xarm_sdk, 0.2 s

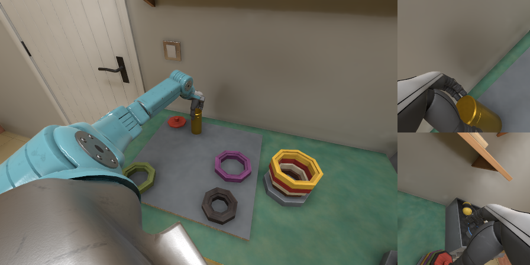R 540 -89 520, 0 0 -100, 100 0 0, 96, tips 15 -12 123, 21 106 124, 4 106 125. L 512 632 131, 0 0 -100, -86 -51 0, 66, tips 15 -6 125, 21 -88 125, 4 -87 125. Base. Camera 103 67 618, 45 60 -66, 80 -60 0
right.set_servo_cartesian([540.0, -89.3, 520.2, 180.0, 0.0, 90.0])
right.set_gripper_position(850)
right.move_thumb(15.0, -12.0, 123.1)
right.move_index(21.2, 105.6, 124.3)
right.move_middle(4.0, 106.3, 125.3)
left.set_servo_cartesian([512.0, 632.1, 131.0, -179.9, 0.0, -59.1])
left.set_gripper_position(586)
left.move_thumb(14.7, -6.0, 124.6)
left.move_index(21.5, -87.5, 125.2)
left.move_middle(3.7, -87.0, 125.3)
base.move(0.0, 0.0, 0.0)

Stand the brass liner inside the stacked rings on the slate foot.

left.set_servo_cartesian([512.4, 631.8, 128.8, -179.9, 0.1, -59.1])
left.move_thumb(14.8, -6.1, 124.6)
left.move_index(21.5, -87.7, 125.2)
left.move_middle(3.8, -87.2, 125.3)
base.move(0.0, -0.1, 0.0)
